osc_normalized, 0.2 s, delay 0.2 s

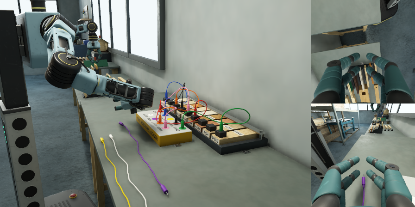R 283 -307 108, 4 95 -32, 100 -4 0, 14, tips 19 -15 131, 19 15 131, -19 16 131, -19 -15 131. L 443 364 228, -4 -8 -100, -91 42 0, 14, tips 19 15 131, 19 -15 131, -19 -15 131, -19 15 131. Base. Camera -234 -1320 419, 55 79 -27, 82 -57 -2

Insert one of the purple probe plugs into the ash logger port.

[-0.002, -0.003, -0.058, 0.000, 0.000, 0.000, 0.75, 0.000, 0.000, 0.000, 0.000, 0.000, 0.000, 0.000, 0.000, 0.000, 0.000, 0.000, 0.000, 0.000, 0.000, 0.000, 0.000, 0.000, 0.000, 0.76, 0.000, 0.000, 0.000, 0.000, 0.000, 0.000, 0.000, 0.000, 0.000, 0.000, 0.000, 0.000, 0.000, 0.000, 0.000]
